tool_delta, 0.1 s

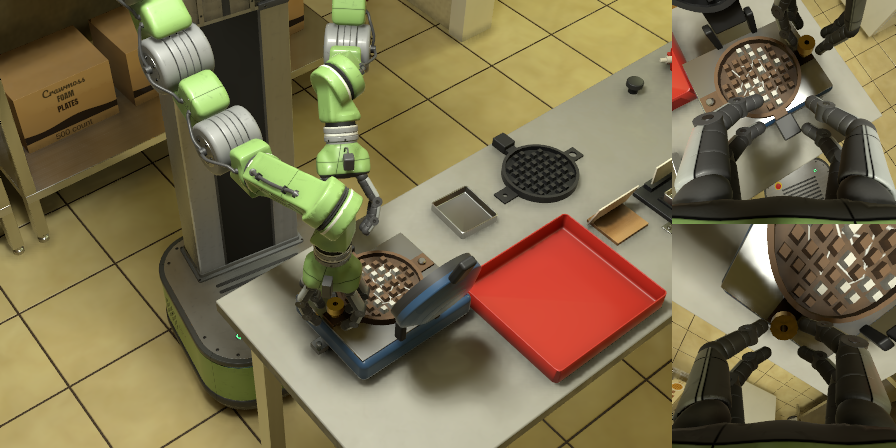R -5 1295 1002, 0 100 0, 98 0 -19, 33, tips 18 -25 147, 18 24 147, -18 24 146, -18 -24 147. L 20 1253 1159, 7 79 -61, -99 -1 -12, 45, tips 18 31 147, 18 -31 147, -18 -30 147, -18 30 147. Base. Camera 1390, 0 73 68, 100 0 0

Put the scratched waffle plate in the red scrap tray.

R502491501500500560499i500500499m500500500r500501500 L500500500500500500501t500500500i500500500m500500500r500500500 B500500500
